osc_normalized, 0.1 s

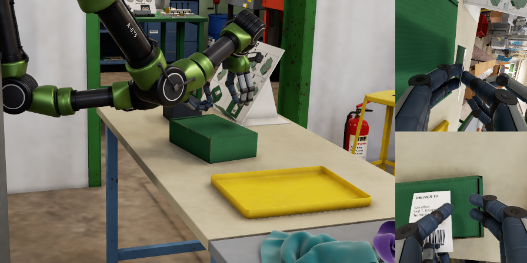R 670 -94 967, 13 -2 -99, -16 -99 0, 21, tips 0 -20 146, 12 19 147, -12 19 147. L 606 -26 958, 87 2 -49, 49 -8 87, 0, tips 0 7 145, 12 -5 147, -12 -7 146. Base. Camera -621 -1474 1384, 61 74 -26, 78 -63 3

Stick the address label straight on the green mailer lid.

[0.000, 0.000, 0.000, 0.000, 0.000, 0.000, 0.66, 0.000, 0.000, 0.000, 0.000, 0.000, 0.000, 0.000, 0.000, 0.000, 0.000, 0.000, 0.000, 0.000, 0.000, 0.000, 1.00, 0.000, 0.000, 0.000, 0.000, 0.000, 0.000, 0.000, 0.000, 0.000, 0.000, 0.000, 0.000]
